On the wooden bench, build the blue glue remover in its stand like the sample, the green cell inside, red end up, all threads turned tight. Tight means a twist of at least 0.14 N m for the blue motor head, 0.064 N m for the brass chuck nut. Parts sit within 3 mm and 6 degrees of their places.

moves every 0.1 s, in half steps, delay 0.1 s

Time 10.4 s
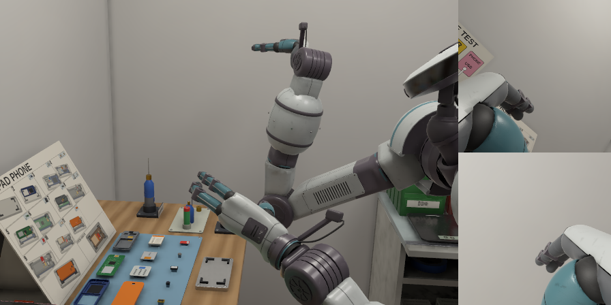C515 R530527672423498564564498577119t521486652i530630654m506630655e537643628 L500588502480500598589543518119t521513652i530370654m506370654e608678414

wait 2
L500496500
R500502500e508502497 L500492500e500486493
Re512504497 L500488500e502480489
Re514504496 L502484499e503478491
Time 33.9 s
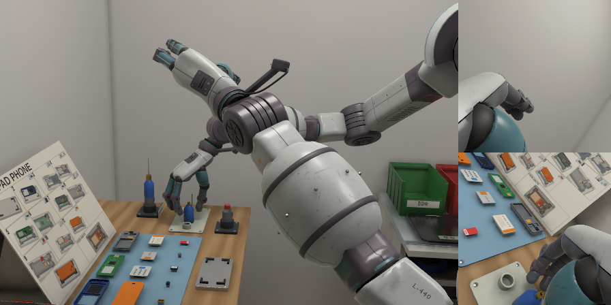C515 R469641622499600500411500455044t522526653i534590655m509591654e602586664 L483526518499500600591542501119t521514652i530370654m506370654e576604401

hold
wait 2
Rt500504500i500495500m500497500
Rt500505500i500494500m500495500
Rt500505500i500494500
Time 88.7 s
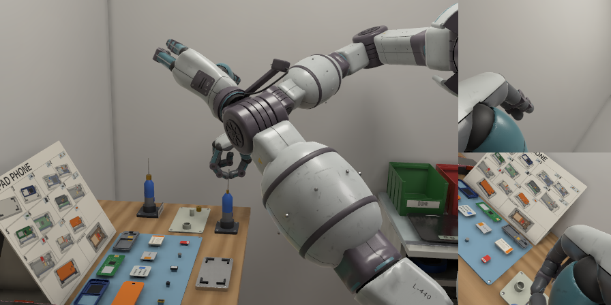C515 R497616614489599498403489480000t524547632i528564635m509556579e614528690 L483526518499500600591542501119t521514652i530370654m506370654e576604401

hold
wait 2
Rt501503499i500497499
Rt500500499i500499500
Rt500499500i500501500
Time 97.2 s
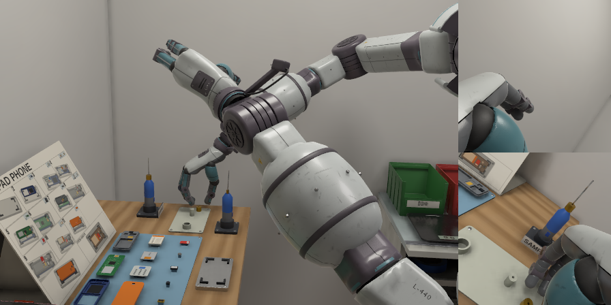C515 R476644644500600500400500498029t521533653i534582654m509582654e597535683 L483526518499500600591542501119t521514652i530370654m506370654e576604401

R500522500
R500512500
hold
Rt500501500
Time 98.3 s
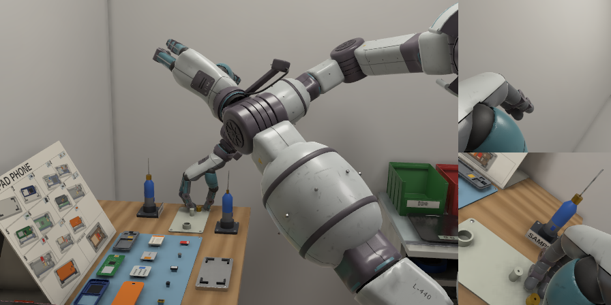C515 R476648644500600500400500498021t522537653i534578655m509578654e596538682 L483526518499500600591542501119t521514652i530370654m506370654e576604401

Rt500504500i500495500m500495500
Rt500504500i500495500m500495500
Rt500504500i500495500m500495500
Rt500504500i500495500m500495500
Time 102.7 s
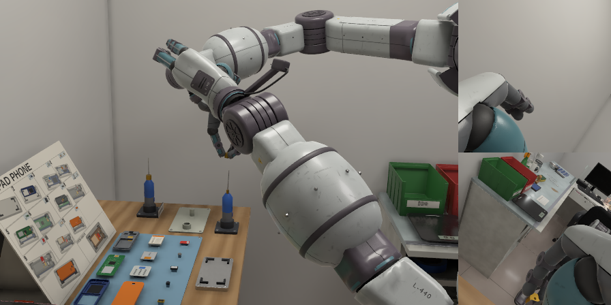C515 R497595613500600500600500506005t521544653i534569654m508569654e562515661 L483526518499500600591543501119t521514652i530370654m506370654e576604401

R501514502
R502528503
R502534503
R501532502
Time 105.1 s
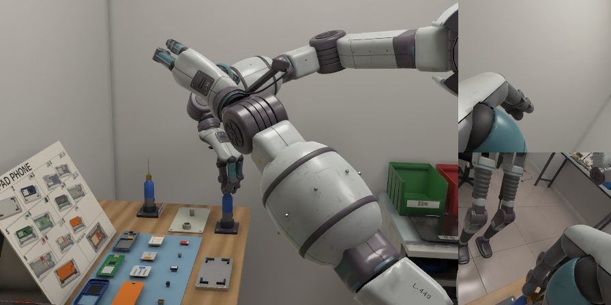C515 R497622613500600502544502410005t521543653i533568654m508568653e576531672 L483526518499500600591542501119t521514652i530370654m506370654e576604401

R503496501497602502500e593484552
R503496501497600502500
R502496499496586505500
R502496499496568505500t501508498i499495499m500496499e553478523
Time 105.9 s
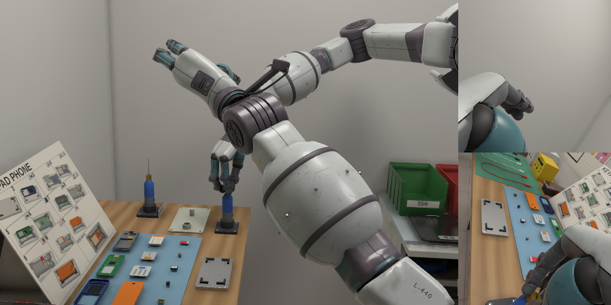C515 R498622613501600500432501426004t521543653i534568655m509568654e603523686 L483526518499500600591542501119t521514652i530370654m506370654e577604401

R502498499499548503500t501510497
R502498499500548500500
R501498497500550500500
R501498497501552502500
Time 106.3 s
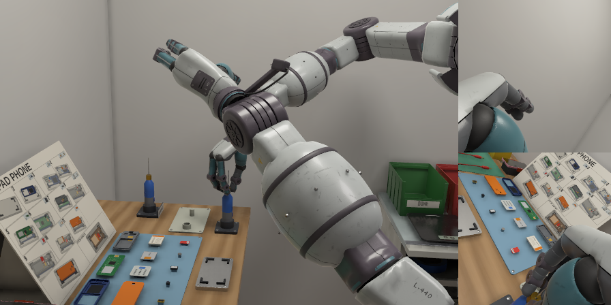C515 R498622613501600500411501455004t521544653i534568655m509568654e606522687 L483526518499500600591542501119t521514652i530370654m506370654e577604401

R500496500501552502500
R500498500501556502500
R499498498501568502500
R499498498501578502500e463522486
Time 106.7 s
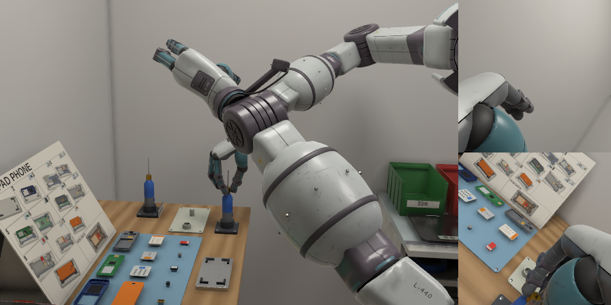C515 R498622613501600500400501494004t521544653i534569655m509568654e607527687 L483526518499500600591543501119t521514652i530370654m506370654e577604401

R497498499501588502500
R497498499503596501500e424524466
R497496499503602501500
R497498499503604501500e404528447
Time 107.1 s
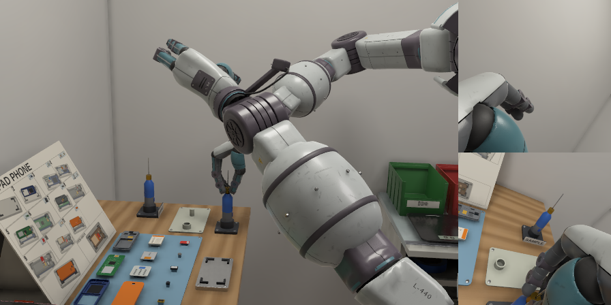C515 R498622613499600499418500558004t521544653i534568655m509568654e596532683 L483526518499500600590543501119t521514652i530370654m506370654e576604401

R498498501503604498500
R498496501503604498500e413534439
R498498501503604498500
R498498501502604496500e430524443
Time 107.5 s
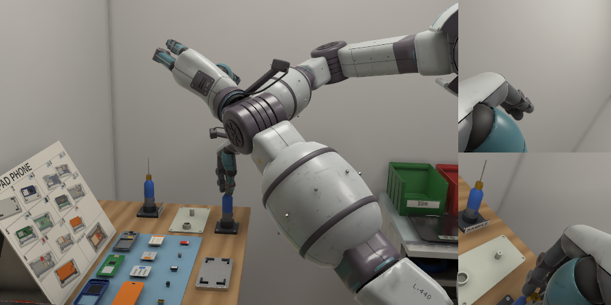C515 R498622612498600499482501598004t521543653i534568655m509568654e578539672 L483526518499500600591542501119t521514652i530370654m506370654e576604401

R498498501502578496500e447500458
R498496501503536498500
hold
R501498502
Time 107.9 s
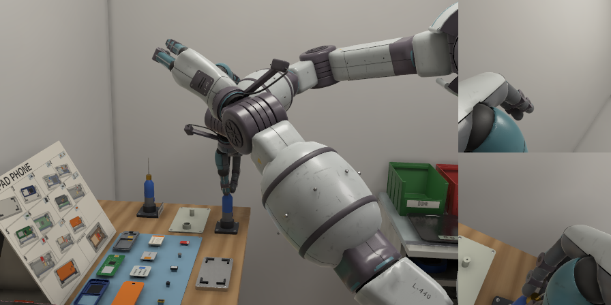C515 R497622612499600500527500596004t521543653i534568655m509568654e569542664 L483526518499500600591543501119t521514652i530370654m506370654e577604401

hold
hold
Rt501507498i499497499m500497499e496488500
R501498502499498498500t500502500i500499500m500499500
Rt500499500i500501500m500501500e494480499
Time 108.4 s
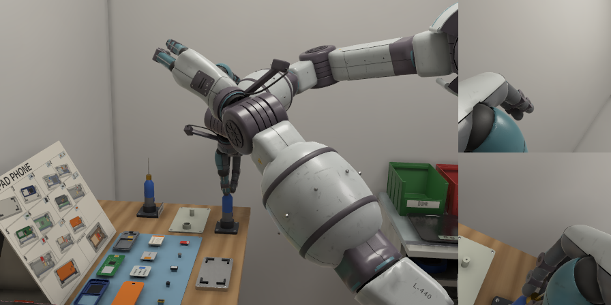C515 R497622612499600500527500596004t521543653i534568655m509568654e568541664 L483526518499500600591542501119t521514652i530370654m506370654e577604401

R500498500500498500500
Ri500501500m500502500e496484500
R500502500500498500500t500500499i500501500
R498498501500496500500t500497500i500504500m500504500
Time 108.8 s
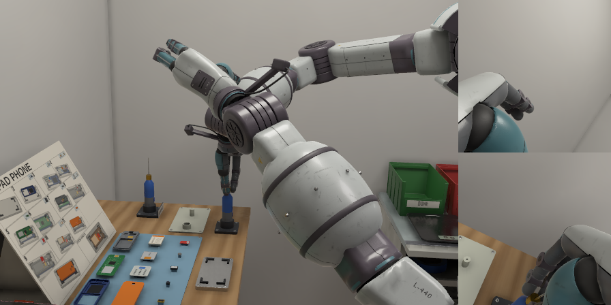C515 R498622613500600500525500597008t521541653i534570655m509569654e567538664 L483526518499500600591542501119t521514652i530370654m506370654e577604401

R500498500500490500500t500493500i500511500m500509500
R502500499500456500500t501494500i500509500m500510500
R502500499500420500500t501497500i500505500m500506500e540470536
R504498500500402500500t501501500m500501500
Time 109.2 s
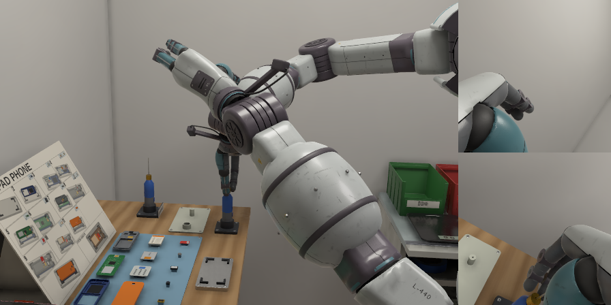C515 R497622613500600500510500599021t521536653i534578655m509577654e568536666 L483526518499500600591542501119t521514652i530370654m506370654e576604401

R506498501498396501500t500502500
R506502501498396501500t500502500
R504498502498398501500
R503498501498398501500e596476553
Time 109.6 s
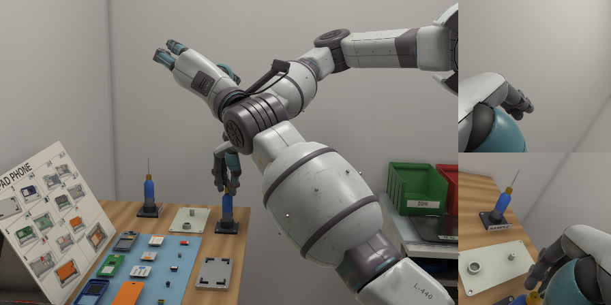C515 R498622613501600501439500580021t521537653i534579655m509578654e583530676 L483526518499500600591543501119t521514652i530370654m506370654e577604401

R503500501497398502500
R501498502497404502500e584476539
R502498503497412502500
R499498503496424500500e541474516
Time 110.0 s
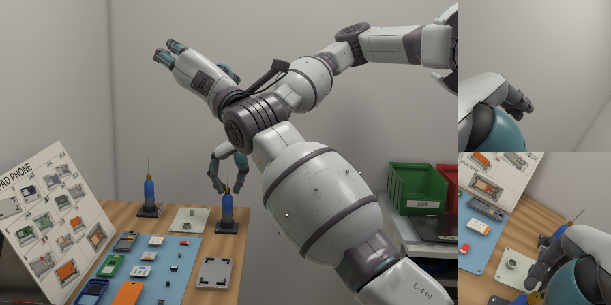C515 R499622613501600502402501517021t521538653i534579655m509578654e600525685 L483526518499500600591543501119t521514652i530370654m506370654e577604401

R499500503496438500500
R498500504496448500500e507472503
R500502500496450500500
R498498501497452499500
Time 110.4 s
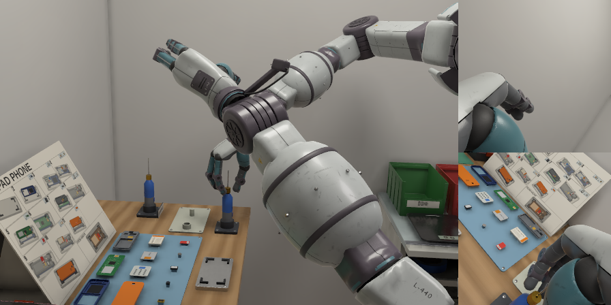C515 R499622613500600501405501468021t521538653i534579655m509578654e605520687 L483526518499500600591542501119t521514652i530370654m506370654e577604401

R497498502497456499500
R497500502497460499500
R498500501500460500500e494516499
R498498501500460500500e500538500
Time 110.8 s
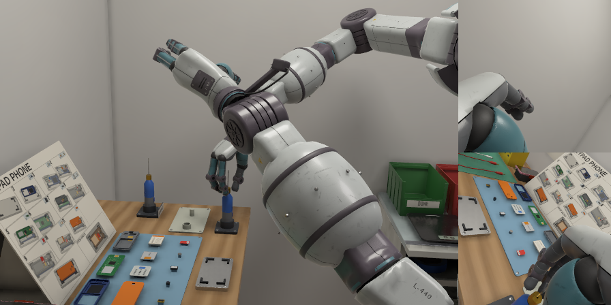C515 R498622613500600500421500439021t521538653i534579655m509578654e603515686 L483526518499500600591542501119t521514652i530370654m506370654e577604401

R499502503499456498500e503552501
R498500504499446498500e492558495
R499502503499438498500
R497500502500432500500
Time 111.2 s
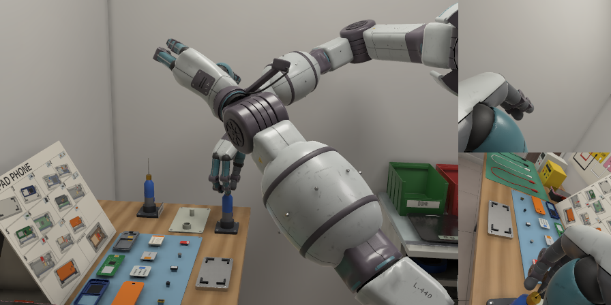C515 R498621613500600501447500415021t521538653i534579655m509578654e602525686 L483526518499500600591542501119t521514652i530370654m506370654e577604401

R496498500500420500500
R497502499501408497500
R494502499502400496500e406514449
R494502499503398498500
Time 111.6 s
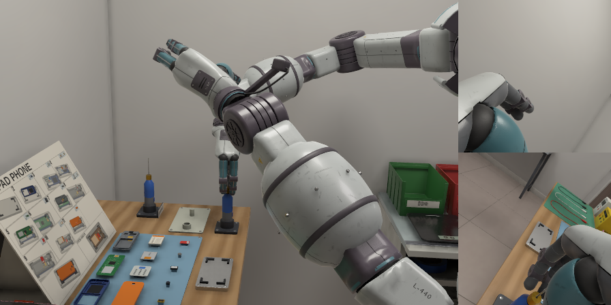C515 R498621614499600499504499400021t521538653i534579655m509578654e591532681 L483526518499500600591542501119t521514652i530370654m506370654e576604401

R496500498503398498500e406500439
R496502498503398498500
R496498498503396498500e415486438
R499502498506396498500e422476441
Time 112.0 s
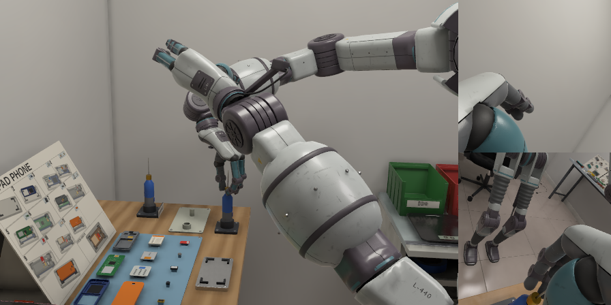C515 R497621613498600498572500430021t521538653i534579655m509578654e573533669 L483526518499500600590543501119t521514652i530370654m506370654e577603401

R496500498507398500500
R496498498506408498500e454478458
R500500500506444498500
hold
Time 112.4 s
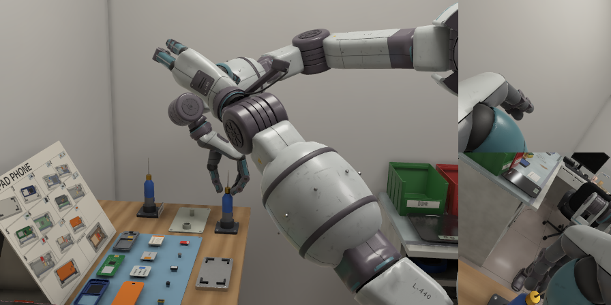C515 R497622612500600498600500497021t521538653i534579655m509578654e560529660 L483526518499500600591542501119t521514652i530370654m506370654e576604401

hold
hold
hold
hold
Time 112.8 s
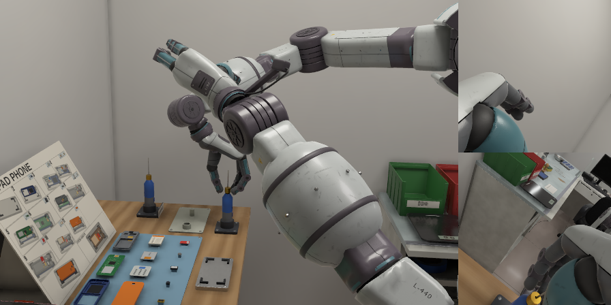C515 R497622613500600500600500506021t521538653i534579655m509578654e559528658 L483526518499500600591542501119t521514652i530370654m506370654e577604401

Rt500502500i500497500m501499500
Rt500505500i500494500m501496500
R499500498
Rt500504500i500494499m500495500
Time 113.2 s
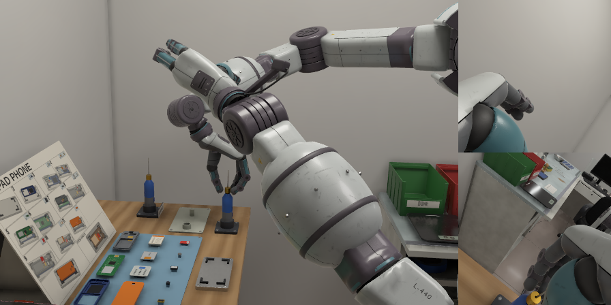C515 R497621613500600500600500506017t521539653i534576655m509577654e559528658 L483526518499500600591542501119t521514652i530370654m506370654e577604401

Rt500504500i500494499m500495500
Rt500504500i500499500m500495500
R500500500500502500500t500504500m500498500
Rt500502499i499498499
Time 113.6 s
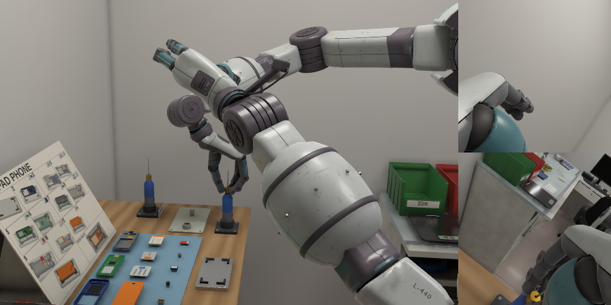C515 R497621613500600500600500505008t522544653i534571655m510572655e559528658 L483526518499500600591542501119t521514652i530370654m506370654e577604401

Rt500505498i499495499m499498499
R500500500500508500500t500505498
R498500501500542500500t500506498m499496498
R499500503500578500500t501506498i499495498e530512528
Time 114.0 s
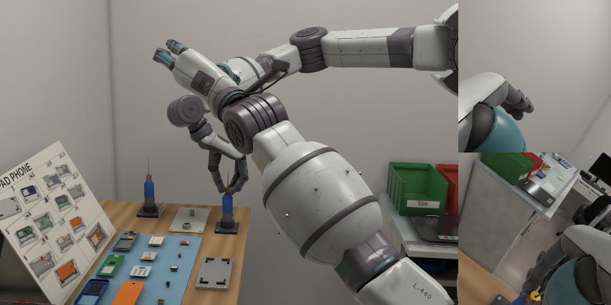C515 R497621613500600501600500502007t521544653i534571655m509571655e559529658 L483526518499500600591542501119t521514652i530370654m506370654e577604401

R502500503498596501500
R502498503498602501500t501506498e561508551
R502498503498604501500t501508498
R503498501497604502500t502509498i499495499e581500560
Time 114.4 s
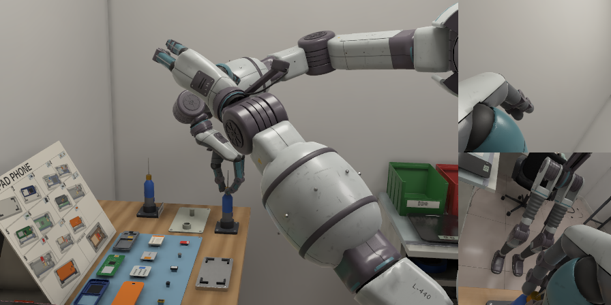C515 R497622613500600501580501440005t521545653i534570654m508570654e568531666 L483526518499500600591542501119t521514652i530370654m506370654e576604401

R504500502497604502500t502508498m500497499
R503498501497602502500e594490558
R504498500497600502500
R504498500498598504500e588480545
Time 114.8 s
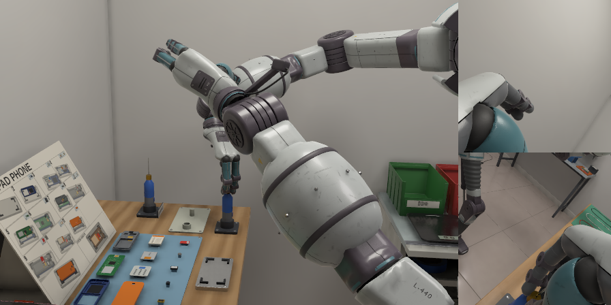C515 R497622613501600501515501401004t521545653i534569655m508570654e586530678 L483526518499500600591543501119t521514652i530370654m506370654e577604401

R503498498498584504500
R503498498498570504500
R502500499499562503500
R501498497499556503500e530472514
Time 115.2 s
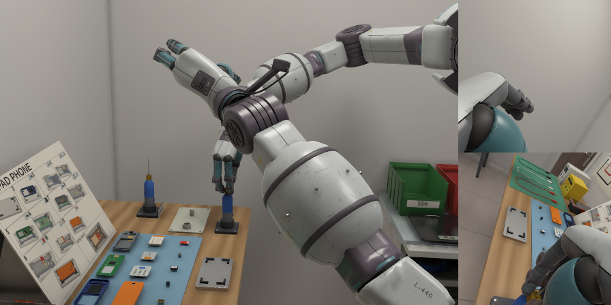C515 R498622613501600501453501412004t521545653i534569655m508570654e600526685 L483526518499500600591543501119t521514652i530370654m506370654e577603401

R502498496499552503500
R502498496499548503500
R501498497501546502500
R501500497501546502500
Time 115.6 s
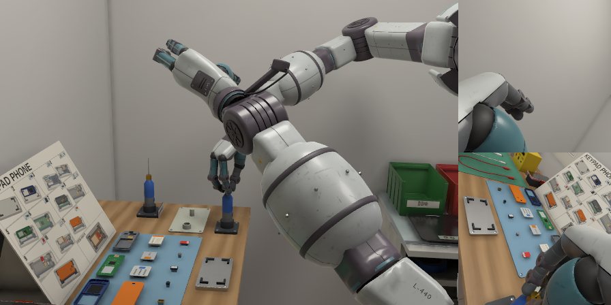C515 R498622613501600500422501437004t521545653i534569655m508570654e605522687 L483526518499500600591542501119t521514652i530370654m506370654e576604401

R501498497501548502500
R501498497501550502500
R501498497501552502500
R501498497501556502500
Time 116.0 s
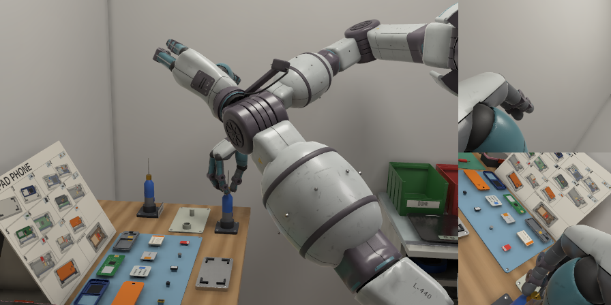C515 R498622613501600500405501469004t521545653i534569655m508571654e607524688 L483526518499500600591542501119t521514652i530370654m506370654e576604401

R501498497503568501500
R499498498503578501500i498495498m500496498
R498498497503588501500e439524475
R498498497503596501500
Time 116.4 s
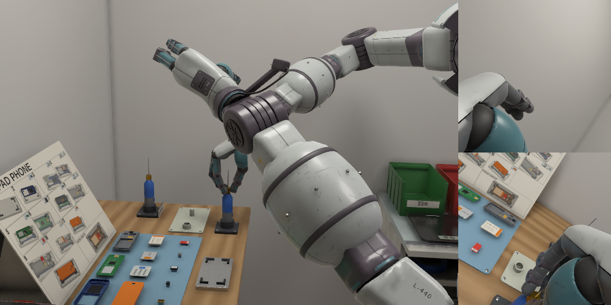C515 R498622613501600499402501518004t521546653i534569655m508571654e604530686 L483526518499500600591542501119t521514652i530370654m506370654e576604401

R496500498504602500500e406528453
R496498498503604498500
R496498498503604498500e405532440
R496500498505604497500
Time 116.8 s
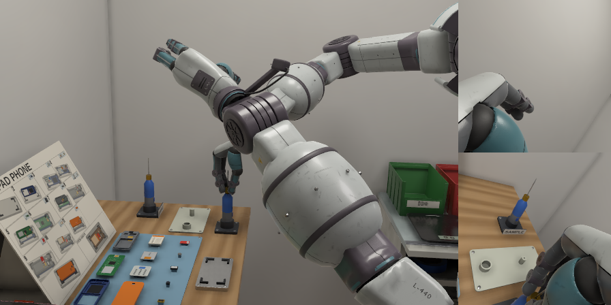C515 R498621612499600498440501580005t521545653i533569655m509570654e587536678 L483526518499500600590543501119t521514652i530370654m506370654e576604401

R496498498505602497500e421538436
R497500499504600495500e427508442
R497498499502572496500e444484457
R499498498502532496500
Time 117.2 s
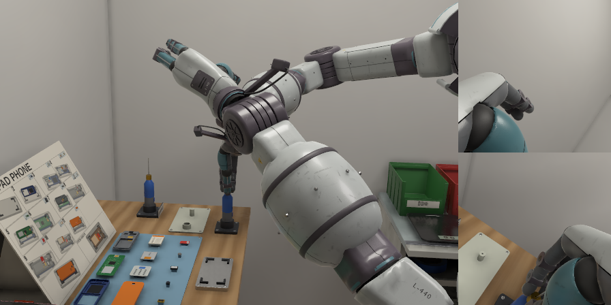C515 R497622612499600499513502599004t521545653i533569655m508570654e571542666 L483526518499500600590543501119t521514652i530370654m506370654e576604401

hold
Rt502508498m500496499
Rt502506499i499496499m500497500
hold
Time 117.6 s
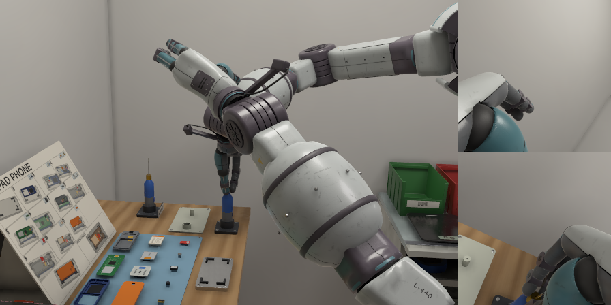C515 R497622612500600500527500596004t521545653i533569655m508570654e567540664 L483526518499500600591543501119t521514652i530370654m506370654e577604401

Rt501506499m500498499
Rt500502499i500498499m500499499
R500500500500498500500t500500499i500500499m500500499
Rt500499500
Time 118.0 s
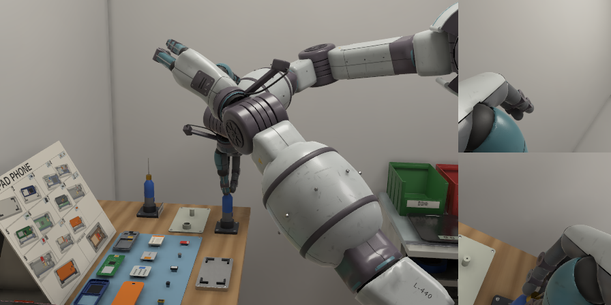C515 R497621612500600500527500596005t521545653i534570655m508571655e567540664 L483526518499500600591542501119t521514652i530370654m506370654e577604401

R500498500500498500500t500499500i499501500m500501500
R500498500500498500500t500499500m500501500
R500500500500498500500t500498500i500502500m500503500
R500500500500496500500t500495500i500506500m500507500
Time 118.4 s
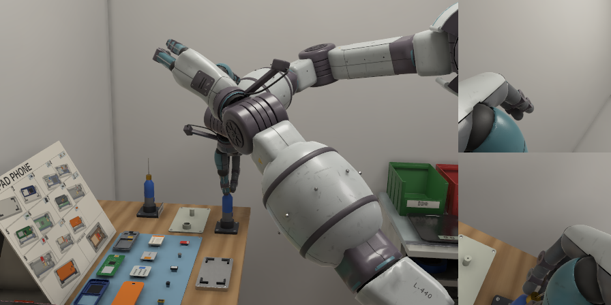C515 R497621612500600500525500597008t521543653i533572655m508572655e567540664 L483526518499500600591542501119t521514652i530370654m506370654e577604401

R500500500500496500500t500494500i500508500m500508500
R500500500500468500500t501496500i500507500m500505500
R502500499500428500500i500502500m501501500e530470533
R504498500500404500500
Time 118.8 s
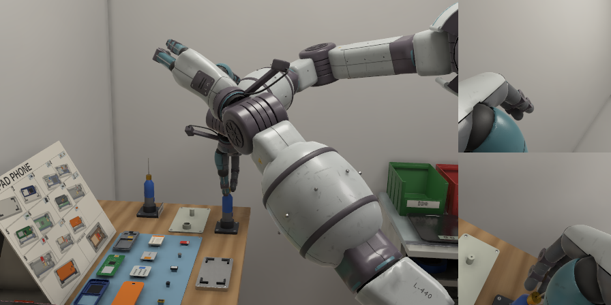C515 R497622612500600500514500599021t521538653i533579655m508579654e569539665 L483526518499500600591542501119t521514652i530370654m506370654e577604401

R506498501499398503500e569460556
R504498502498396501500m500499500
R504498502498396501500e592468558
R506502501497398502500
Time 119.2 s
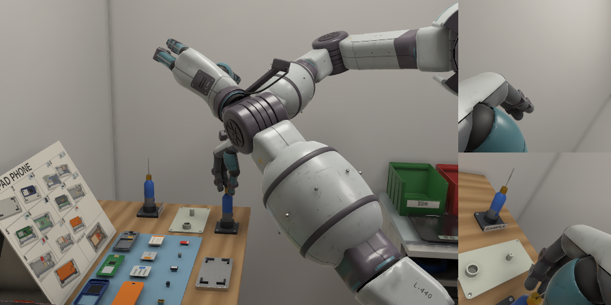C515 R498621612501600501444500583021t521538653i533579655m509579654e581531675 L483525518499500600590543501119t521514652i530370654m506370654e577603401

R504498502497398502500e597474552
R504498502497404502500
R502498503497412502500e569476530
R499498503496420500500
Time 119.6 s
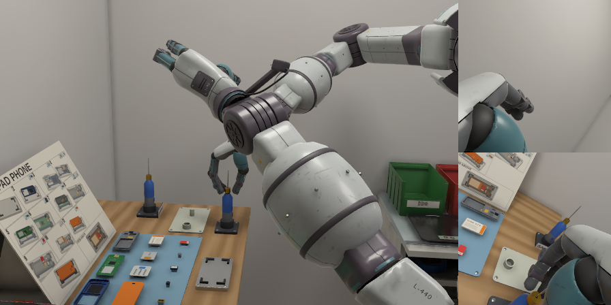C515 R498622612501600502403501523020t521538653i533578655m509578654e599526685 L483526518499500600591542501119t521514652i530370654m506370654e576604401

R499500503496432500500
R499500503496440500500e512474504
R498498501496444500500
R497498499496448500500e481456493
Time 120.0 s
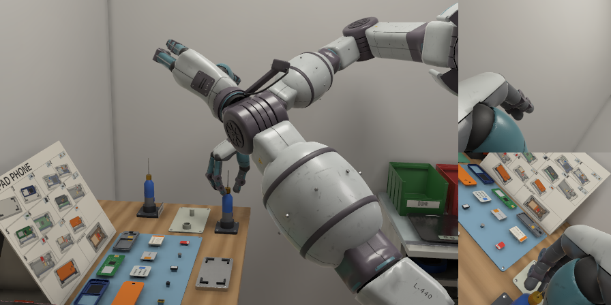C515 R499622613501600501405501470020t521538653i533578655m509578654e605521687 L483526518499500600591542501119t521514652i530370654m506370654e577604401

R498502501497454499500
R496498505500458500500
R497498502500460500500e497518499
R498500501499460498500e504544502
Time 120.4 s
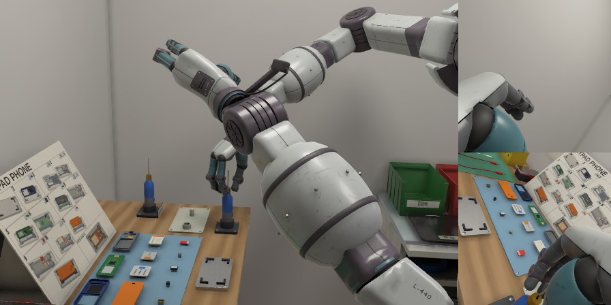C515 R498621613500600501421500438020t521538653i533578655m509578654e602514686 L483526518499500600591542501119t521514652i530370654m506370654e576604401

R500502504499456498500e500552500
R498500504500446500500
R498500501500438500500
R497500499499432498500
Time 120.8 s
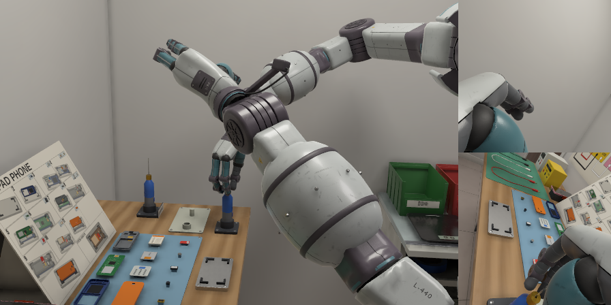C515 R498621614500600501447501415020t521538653i533578655m509578654e601523686 L483526518499500600591542501119t521514652i530370654m506370654e576604401

R497502499499420498500
R496502500499406498500e419520459
R496500500501400497500
R494500499503398498500e404506443
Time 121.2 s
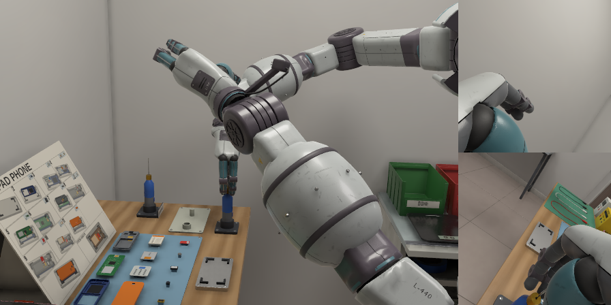C515 R498621613499600499504499400020t521538653i533578655m509578654e590529680 L483526518499500600591543501119t521514652i530370654m506370654e576604401

R496502498503398498500
R496500498503398498500e410496437
R496500498504398500500e417482437
R496500498504396500500e425474439
